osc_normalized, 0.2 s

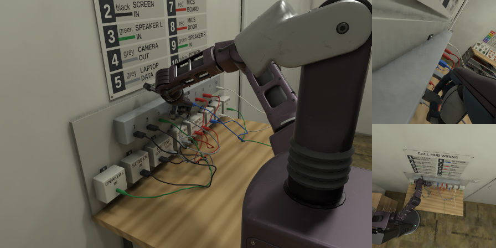R 548 -433 1053, 22 -7 -97, -4 -100 6, 3, tips 11 27 90, 15 49 93, 6 37 53, -9 36 47, -18 35 43. Base. Camera 20 311 1422, 51 -77 -40, -84 -53 -5

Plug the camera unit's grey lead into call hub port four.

[0.016, 0.001, 0.003, -0.002, -0.001, -0.029, 1.00, 0.005, 0.003, 0.006, 0.000, 0.000, 0.000, 0.000, 0.000, 0.000, 0.000, 0.000, 0.000, 0.000, 0.000, 0.000, 0.000, 0.000, 0.000]
